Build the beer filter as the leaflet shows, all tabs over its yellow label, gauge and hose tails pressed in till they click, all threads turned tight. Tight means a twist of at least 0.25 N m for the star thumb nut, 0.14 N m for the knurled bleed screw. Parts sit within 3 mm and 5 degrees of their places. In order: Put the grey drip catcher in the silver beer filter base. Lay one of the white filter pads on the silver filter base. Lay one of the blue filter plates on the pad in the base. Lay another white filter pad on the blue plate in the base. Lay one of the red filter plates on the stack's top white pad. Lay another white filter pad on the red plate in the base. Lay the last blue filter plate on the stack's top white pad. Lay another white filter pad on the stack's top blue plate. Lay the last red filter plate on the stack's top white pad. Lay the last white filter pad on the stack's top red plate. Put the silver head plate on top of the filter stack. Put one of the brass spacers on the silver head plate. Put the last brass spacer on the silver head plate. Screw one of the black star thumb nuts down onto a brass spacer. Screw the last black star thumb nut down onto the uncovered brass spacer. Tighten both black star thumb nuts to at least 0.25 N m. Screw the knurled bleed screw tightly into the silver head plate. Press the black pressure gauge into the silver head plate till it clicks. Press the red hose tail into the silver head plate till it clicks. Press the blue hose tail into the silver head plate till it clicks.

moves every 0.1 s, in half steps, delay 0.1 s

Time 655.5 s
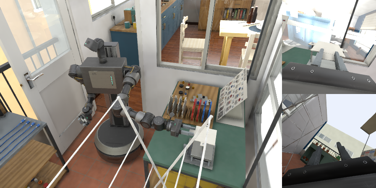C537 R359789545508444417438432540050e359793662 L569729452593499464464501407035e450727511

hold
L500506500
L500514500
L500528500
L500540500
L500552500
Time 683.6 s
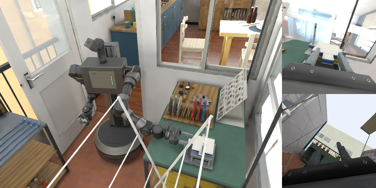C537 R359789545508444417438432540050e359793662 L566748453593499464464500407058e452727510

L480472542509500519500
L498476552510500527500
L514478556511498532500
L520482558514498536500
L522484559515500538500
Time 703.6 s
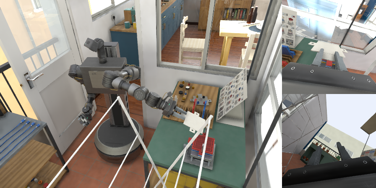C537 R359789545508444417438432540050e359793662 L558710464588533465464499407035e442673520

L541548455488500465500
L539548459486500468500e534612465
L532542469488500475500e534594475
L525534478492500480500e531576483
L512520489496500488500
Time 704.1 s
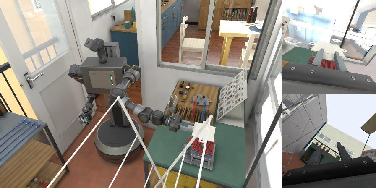C537 R359789545508444417438432540050e359793662 L568723453593502464464500407035e451705509

L505512496
hold
L502502501
hold
hold
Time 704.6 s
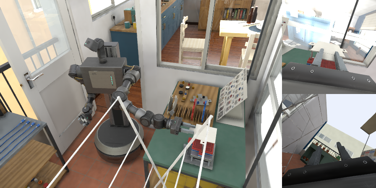C537 R359789545508444417438432540050e359793662 L569725452593500464464500407035e452708509

hold
L500498500498500499500
hold
L500500500
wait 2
L500502500
L500504500
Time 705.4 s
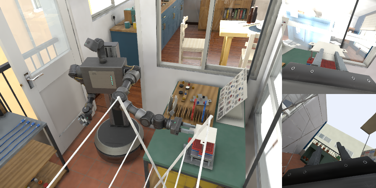C537 R359789545508444417438432540050e359793662 L569724452593500464464500407035e452708509

L500504500
L500504500
L500504500
L500506500
L500514500
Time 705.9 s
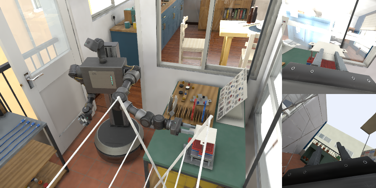C537 R359789545508444417438432540050e359793662 L569726452593500464464500407035e452709509

L500526500
L500538500500500497500
L500546500
L502552501
L500554500
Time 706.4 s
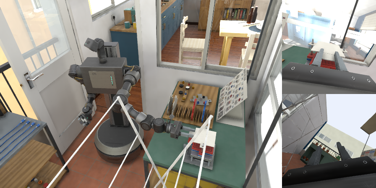C537 R359789545508444417438432540050e359793662 L569735452593499464464500407035e453718509

L500548500
L500538500
L500524500
L500512500
hold
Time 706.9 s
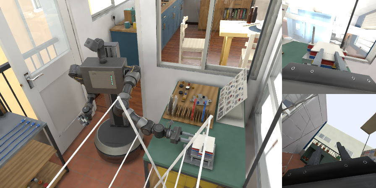C537 R359789545508444417438432540050e359793662 L569745452593498464464500407035e454724509

L500502500
hold
hold
L500502500499500502523
hold
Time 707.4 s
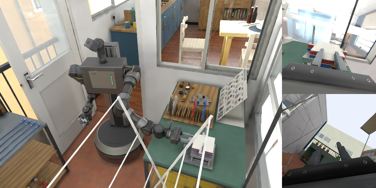C537 R359789545508444417438432540050e359793662 L569745452593498464464500407035e455724509

hold
hold
hold
hold
L495496504
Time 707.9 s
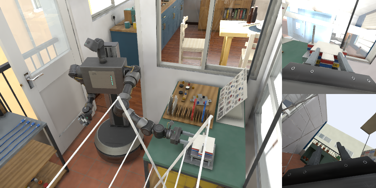C537 R359789545508444417438432540050e359793662 L569746452593499464464499407058e455724509

L485490507
L477482516503500502500
L470476525504500508500e462454505
L478472536505500513500e465432505
Re500500500 L493474544508500523500e478418504
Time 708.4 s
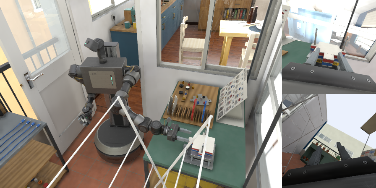C537 R359789545508444417438432540050e359793662 L563741457593505463463500407058e447715510

L512480552513498531500e496406502
L524484556515498535500e516396501
L529486557514500536500e534388504
L529484557514500536500
L529486560515500538500
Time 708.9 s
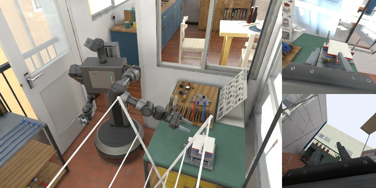C537 R359789545508444417438432540050e359793662 L568737470588534466464500407058e449693511

L527484558515500538500
L527484558515500538500
L527484558515500538500
L525484559514500539500
L525482559514500539500
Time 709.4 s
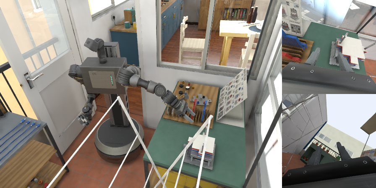C537 R359789545508444417438432540050e359793662 L575733486570565472463500407058e467666517

L526484560515500538500
L532484559515500538500e596440551
L541488560515500538500e607452553
L548492563514500536500e615468556
L556496566514500536500
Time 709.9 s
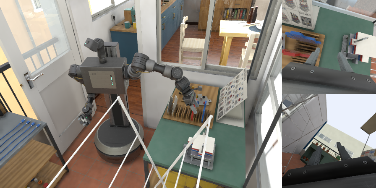C537 R359789545508444417438432540050e359793662 L584729503543589483463500407058e492649529

L562496565515500538500
L562496565515500538500
L562498565515500535500
L555502558513500531500
L542508544510500524500
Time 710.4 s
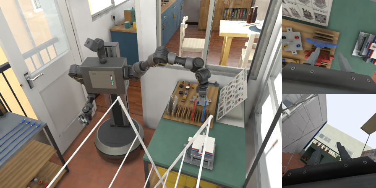C537 R359789545508444417438432540050e359793662 L602728522508600497463500407058e533652553

L527510528506498516500
L512510514
L502506504502500501500
L499502502
L500502500
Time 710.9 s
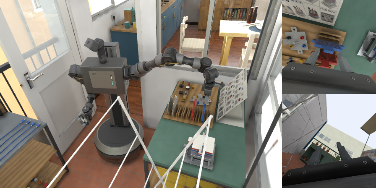C537 R359789545508444417438432540050e359793662 L605730525500600500463500407058e542657558

hold
L500500500
hold
hold
hold
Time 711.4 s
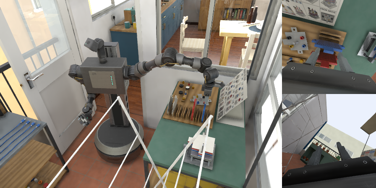C537 R359789545508444417438432540050e359793662 L605730526501600500464500407058e542657558

hold
L500506500
L500514500
L500526500
L500534500
L499534502
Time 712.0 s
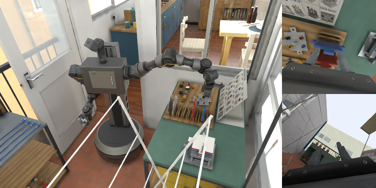C537 R359789545508444417438432540050e359793662 L605734526500600500464500407058e542659556

L499530502
L500520500
L500512500
hold
hold
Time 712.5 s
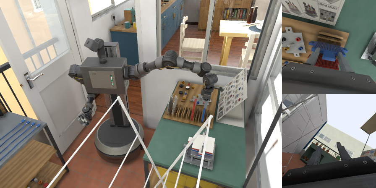C537 R359789545508444417438432540050e359793662 L606741526500600500464500407058e542661554

L500500500500500500460
L500500500500500500460
L500500500500500500460
L500498500500500500460
L500498500500500500464
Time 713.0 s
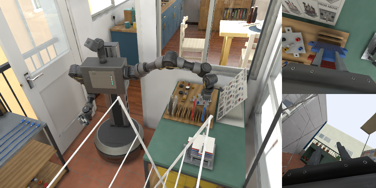C537 R359789545508444417438432540050e359793662 L606741526500600500464500407036e542661554

hold
L497496500
L498486499
L498472496
L497446493
L494422491498500499500
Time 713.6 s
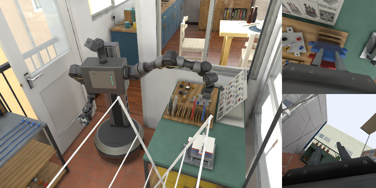C537 R359789545508444417438432540050e359793662 L605735525500600500464500407036e542659556

L494402488498500496500
L494394484499500494500
L492394480497500493500
L490406476497500490500
L485428465494500484500
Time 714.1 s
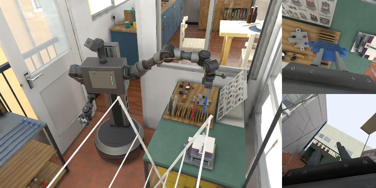C537 R359789545508444417438432540050e359793662 L604710521505600498464500407036e540652562

L479454453491500479500
L471480443488500472500
L469498439487500466500
L466504437486500464500
L464504436486500464500
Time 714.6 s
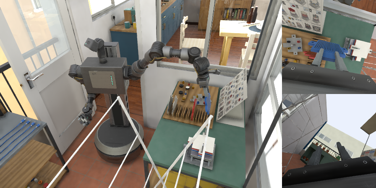C537 R359789545508444417438432540050e359793662 L598703507529595488464500407036e521642551

L465504434486500464500
L467504435486500464500
L466504437486500464500
L466504437486500464500
L464502436485500462500
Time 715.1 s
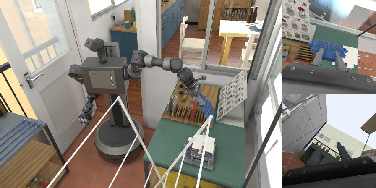C537 R359789545508444417438432540050e359793662 L588704487562575476463500407036e486648529

L463502438486500464500
L462502436486500464500
L464502436486500464500
L464502436485500462500
L465506439485498462500
